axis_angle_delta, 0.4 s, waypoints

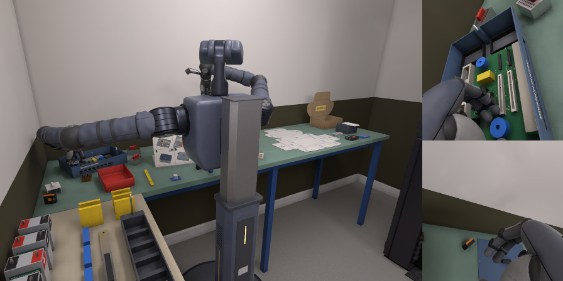R 560 -180 328, 0 1 -100, 88 -47 0, 29, tips 15 25 124, 24 69 125, 7 69 125, -10 40 66, -21 39 60. L 533 555 39, 0 0 -100, -64 77 0, 31, tips 15 -25 124, 23 -73 125, 7 -70 125, -10 -40 63, -21 -38 57. Base. Camera -792 479 547, 84 -44 -31, -46 -89 1

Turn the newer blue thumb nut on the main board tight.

right position: 0.0 0.0 0.0; rotation: 0.51 0.86 0.01 0.2; gripper: 2.9; thumb: 0.0 0.0 0.0; index: 0.0 -0.1 -0.1; ring: 0.0 0.0 0.0; little: 0.0 0.0 0.0
left position: 0.0 0.2 3.9; rotation: 0.04 0.90 0.44 0.4; gripper: 3.2; thumb: -0.2 0.2 0.0; index: 0.0 0.3 0.0; middle: 0.0 0.1 0.0; ring: 0.0 0.0 0.3; little: 0.0 0.0 0.1
base: 0.0 0.0 0.0
